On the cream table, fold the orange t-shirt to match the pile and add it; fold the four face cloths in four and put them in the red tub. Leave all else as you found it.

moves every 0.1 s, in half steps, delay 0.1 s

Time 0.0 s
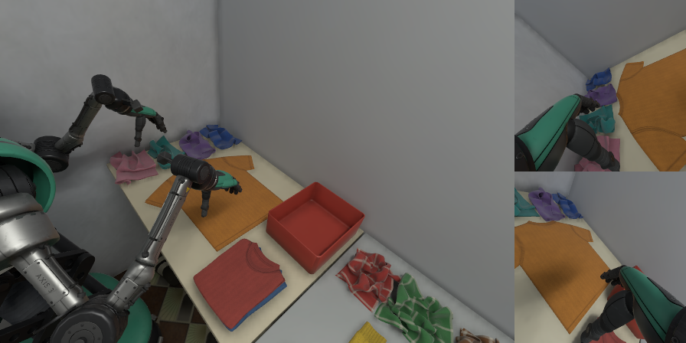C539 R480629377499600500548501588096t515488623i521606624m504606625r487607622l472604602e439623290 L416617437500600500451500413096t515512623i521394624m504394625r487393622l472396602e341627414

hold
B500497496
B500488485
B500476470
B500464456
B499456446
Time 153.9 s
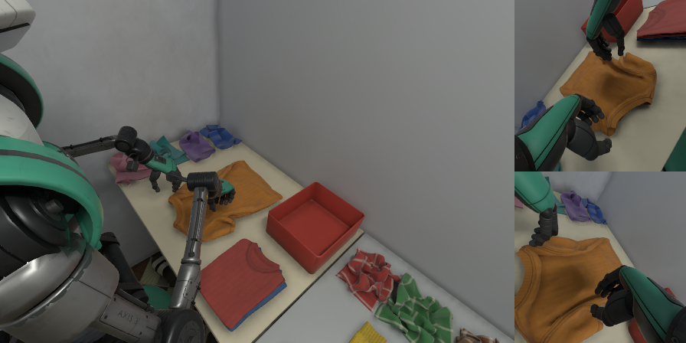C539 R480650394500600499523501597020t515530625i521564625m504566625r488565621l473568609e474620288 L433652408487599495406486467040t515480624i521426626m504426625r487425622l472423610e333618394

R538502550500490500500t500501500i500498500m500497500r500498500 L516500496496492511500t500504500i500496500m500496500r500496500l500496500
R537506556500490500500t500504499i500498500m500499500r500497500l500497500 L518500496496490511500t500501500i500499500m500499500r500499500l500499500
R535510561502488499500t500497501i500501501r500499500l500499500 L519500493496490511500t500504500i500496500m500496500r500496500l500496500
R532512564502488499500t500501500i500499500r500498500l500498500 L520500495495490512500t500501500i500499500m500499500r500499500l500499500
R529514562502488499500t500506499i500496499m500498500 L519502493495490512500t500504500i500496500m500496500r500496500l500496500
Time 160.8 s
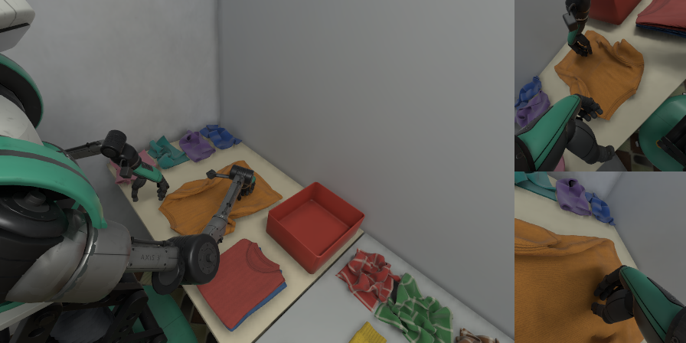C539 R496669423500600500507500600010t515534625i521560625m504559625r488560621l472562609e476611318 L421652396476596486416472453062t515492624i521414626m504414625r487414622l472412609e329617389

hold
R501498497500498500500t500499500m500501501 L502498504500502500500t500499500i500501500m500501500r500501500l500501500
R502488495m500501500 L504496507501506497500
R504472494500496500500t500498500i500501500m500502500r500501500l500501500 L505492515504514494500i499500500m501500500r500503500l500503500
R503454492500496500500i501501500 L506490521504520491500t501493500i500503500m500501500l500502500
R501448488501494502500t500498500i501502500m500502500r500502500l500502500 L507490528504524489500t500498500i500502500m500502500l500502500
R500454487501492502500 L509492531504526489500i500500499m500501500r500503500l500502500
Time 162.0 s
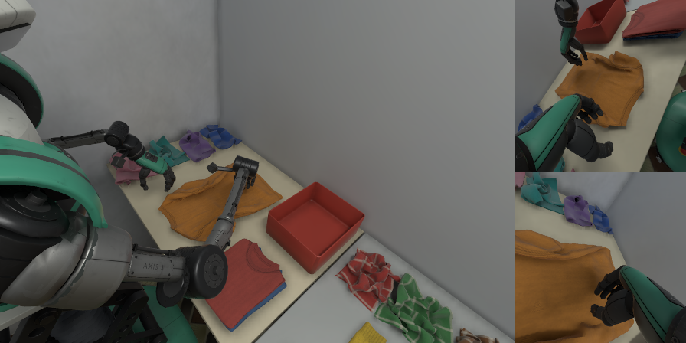C539 R496656416500600501496499600018t515530625i521563625m504564625r488564621l472566609e481612309 L425650408486599498402486484050t515485624i521421625m504420625r487420622l473419609e324609401

R497492457500484500500i500502500l500502500 L513500540501534488500t500499500i500502500m500502500r500502500
R495492453500482500500t500498500i500502500m500502500r500502500l500502500 L513502540499534489500t500498500i500505500m500505500r500503500l500503500
R492492453501482502500r500502500 L514502542500534491500m500505500l500502500
R491494451501480502500t500498500i500502500m500502500r500502500l500502500 L514504542498534492500t500498500i500503500m500505500r500503500l500502500
R493494450501480502500 L516504541498532492500t500494499i500502500m500501500
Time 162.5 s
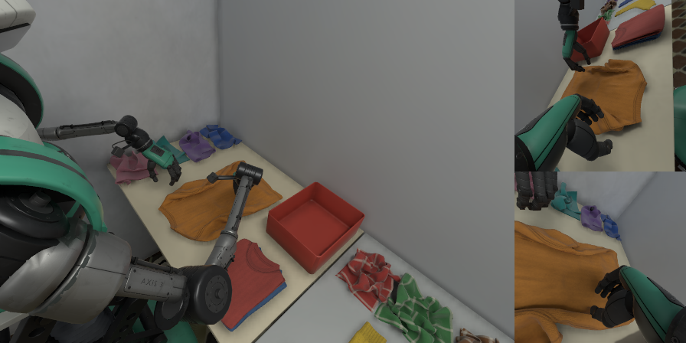C539 R495654405500600502481498598023t515528625i521566625m504566625r488567622l472569609e484613299 L429650418494600501401494514042t515482624i521425625m504424625r487424622l472423609e326604409

R493496450501480502500t500498500i500502500m500502500r500502500l500502500 L515504539497532490500t500499500i500502500m500502500r500502500l500502500
R492498453501480502500 L514504538498530492500t500497500i500502500
R491498455501480502500t500498500 L512504534496528493500t500492499i500505500m500503500r500501500
R491498460501482502500i500501500m500501500r500501500 L513504531496526493500t500498500i500501500m500501500r500501500l500501500
R490502462501484502500l500501500 L513510527497522495500t500495499i500503499m500502499r500501500
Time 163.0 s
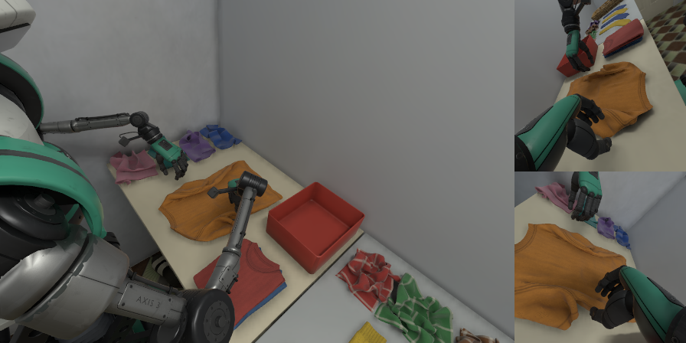C539 R492653393499600503464497593028t515525625i521568625m504568625r488569622l472571609e485612289 L432651428501600499408502539031t515475624i521430625m504428625r487427622l472425609e332604415

R491508464500482500500 L514514524497520495500t500504501i500498500m500501500
R491518464500482500500i500501500m500501500r500501500 L513522522497520495500i500499500r500501500l500501500
R488526466501482502500 L513528522497520495500
R488532468501482502500 L511534521498518496500
R489536470501482502500 L512536519499516498500
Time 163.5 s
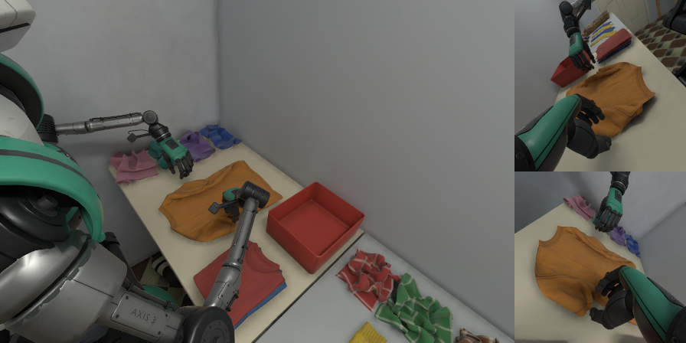C539 R490657384498600504450496587030t515525625i521570625m504570625r488570622l472572609e485612282 L436657434505600496417507555034t515477625i521429625m504429625r487428622l472426609e341607417

R492532475500486500500t500499500l500501500 L510530515499512498500
R494524483500490500500 L505522511499510498500
R497512490500494500500 L503514505
L501506502
R499502498
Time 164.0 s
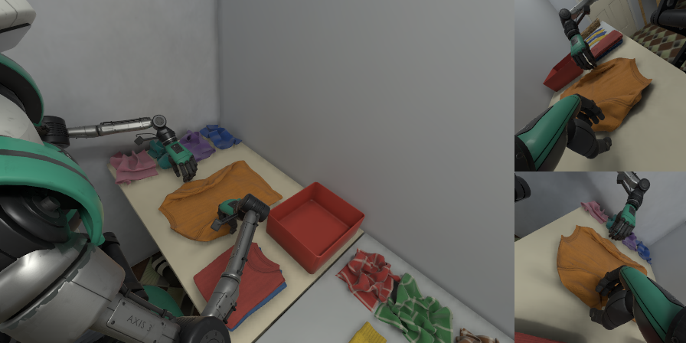C539 R488663380497600504442495581031t514524625i521570625m504570625r488570622l472572609e484613280 L438663436506600494422509562034t515478625i521429625m504429625r487428622l472426609e346609417

R500500500
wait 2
R500502500 L500502500
R499504498 L500506500
R497510499501500502500 L499510498499500498500
R497512499503500501500 L498514496
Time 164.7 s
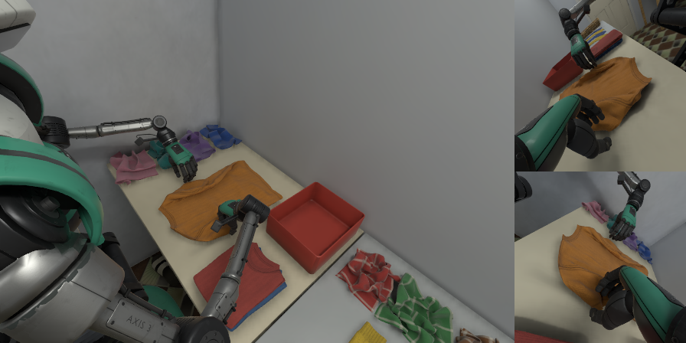C539 R488664379497600504442495581031t514524625i521570625m504570625r488570622l472572609e484613280 L438664436506600495422508562034t515478625i521429625m504429625r487428622l472426609e346609417

R497514499503500501500 L498516496499500498500
R499514498 L499516498499500498500
R499512498 L499512498
R499508498501500502500 L499508498
hold
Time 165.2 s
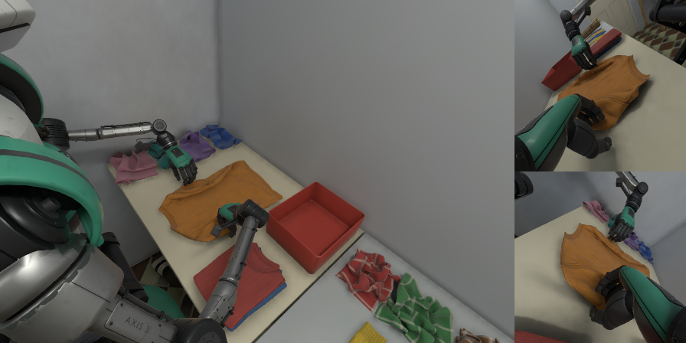C539 R488667379496600505442493581031t514524625i521570625m504570625r488570622l472572609e483614279 L438667436508599494422510562034t515478625i521429625m504429625r487428622l472426609e346610416

hold
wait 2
R500502500 L500502500
R500504500
R498504501 L500504500
R498504501 L500504500
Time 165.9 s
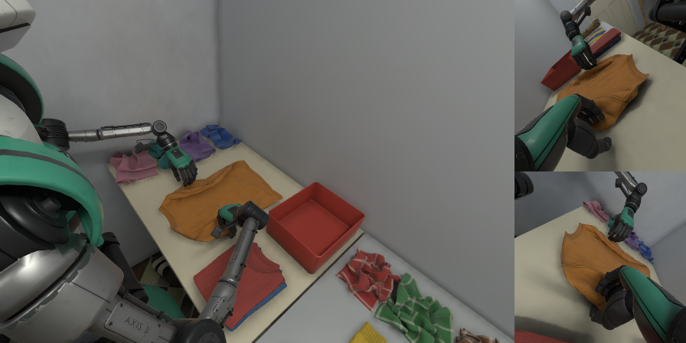C539 R488668379495600506442493581031t514524625i521570625m504570625r488570622l472572609e483614280 L438668436508599494422510562034t515478625i521429625m504429625r487428622l472426609e346610416

R500504500 L500506500
R500506500 L500506500
L502504499
R500506500 L502504499
Rt501500500 L500504500
